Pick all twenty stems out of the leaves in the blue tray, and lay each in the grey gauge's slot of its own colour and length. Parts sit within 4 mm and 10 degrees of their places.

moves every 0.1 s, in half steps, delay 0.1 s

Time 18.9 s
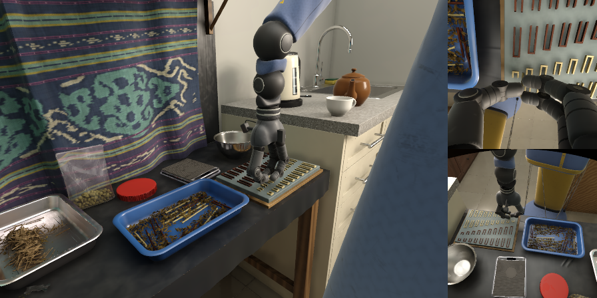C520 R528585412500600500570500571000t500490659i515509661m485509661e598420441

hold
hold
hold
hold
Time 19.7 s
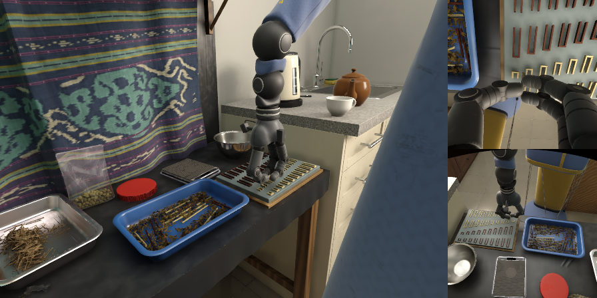C520 R528585413500600500570500571000t500490659i515509661m485509661e598420441

hold
hold
hold
hold
hold
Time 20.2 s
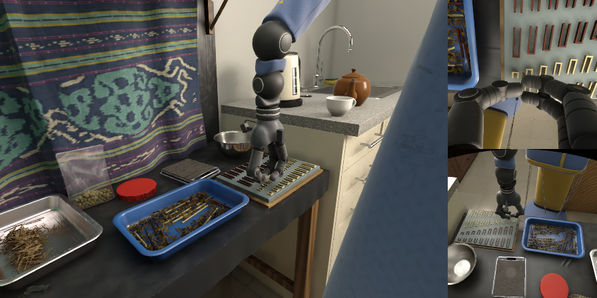C520 R527585413500600500570500571000t500490659i515509661m485509661e598420441

R507504501e514516511
R512510504500502500500e528532522
R513520506e538550535
R512526504e533564539
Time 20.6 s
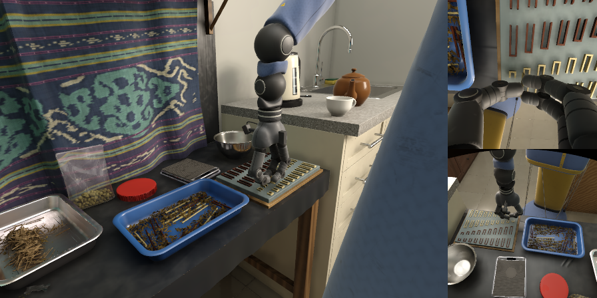C520 R529587413500600500571500570000t500490659i515509661m485509661e600423443

R507522501500500500500e524558531
R501510498e520540520
R498502499
hold
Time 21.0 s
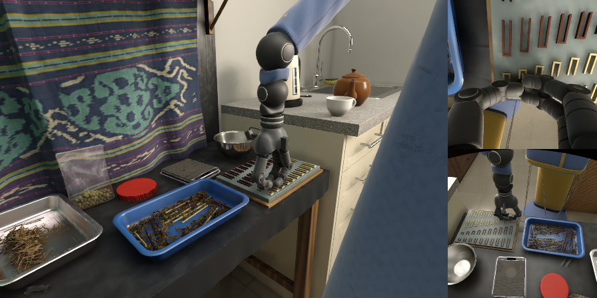C520 R530591414500600499571501570000t500490659i515509661m485509661e605434449

hold
hold
hold
hold
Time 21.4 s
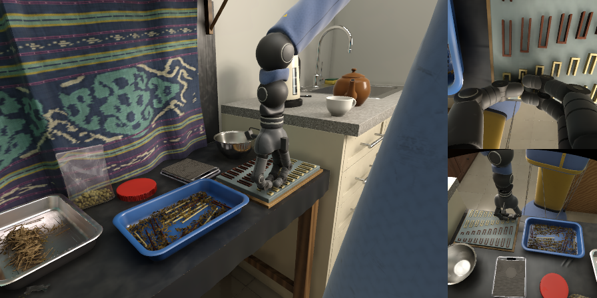C520 R530591414500600500571500570000t500490659i515509661m485509661e605434449

R500498497
hold
hold
hold
